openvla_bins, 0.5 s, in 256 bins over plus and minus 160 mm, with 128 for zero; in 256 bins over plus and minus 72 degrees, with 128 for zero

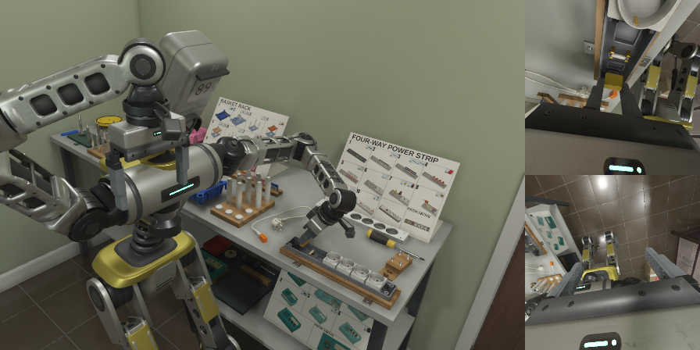R -183 23 649, -5 89 45, -64 31 -70, 110. L 136 200 1229, -44 62 65, -62 32 -72, 29. Base. Camera 793, 5 -89 -45

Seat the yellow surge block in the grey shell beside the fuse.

128 128 128 128 128 128 255 127 143 136 116 130 124 0 128 128 128
